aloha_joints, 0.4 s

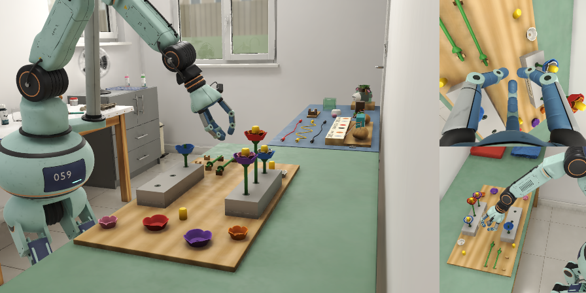R joints -23 24 105 14 16 32, 522 262 149, 38 29 -88, 88 -41 24, 18, tips 0 -17 147, 15 9 146, -14 8 147. Torso joints 255. Base. Camera 1316 -598 406, -67 70 -25, 73 68 -3
[-0.406, 0.417, 1.828, 0.236, 0.279, 0.558, 0.13, 0.000, -0.017, 0.147, 0.015, 0.009, 0.146, -0.014, 0.008, 0.147, 0.255, 0.000, 0.000, 0.000]

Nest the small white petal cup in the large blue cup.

[-0.486, 0.560, 1.637, -0.166, 0.333, 1.154, 0.13, 0.000, -0.017, 0.147, 0.015, 0.009, 0.146, -0.014, 0.008, 0.147, 0.255, 0.000, 0.000, 0.000]
